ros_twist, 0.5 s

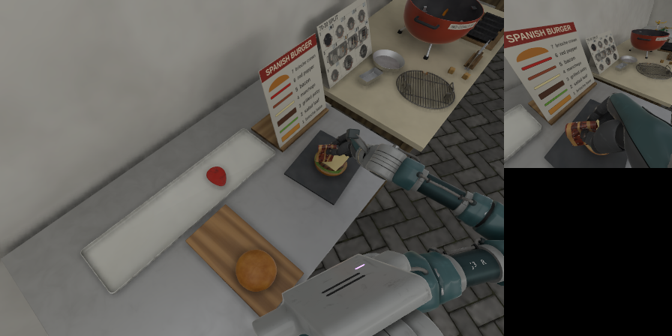R 367 -473 163, 53 25 -81, 43 -90 1, 0, tips 15 44 123, 16 60 125, 7 45 63, -10 43 56, -22 42 51. Base. Camera 127 94 878, 40 -40 -83, -66 -75 4

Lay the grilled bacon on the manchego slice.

twist: {linear: {x: -0.009, y: -0.072, z: -0.109}, angular: {x: -0.01, y: 0.03, z: -0.13}}
gripper: {position: 0.000}
thumb: {thumb_x: -0.002, thumb_y: -0.008, thumb_z: 0.004}
index: {index_x: 0.000, index_y: 0.008, index_z: 0.002}
middle: {middle_x: 0.000, middle_y: 0.000, middle_z: 0.000}
ring: {ring_x: 0.000, ring_y: 0.000, ring_z: 0.000}
little: {little_x: 0.000, little_y: 0.000, little_z: 0.000}
cmd_vel: {linear: {x: 0.000, y: 0.000}, angular: {z: 0.000}}
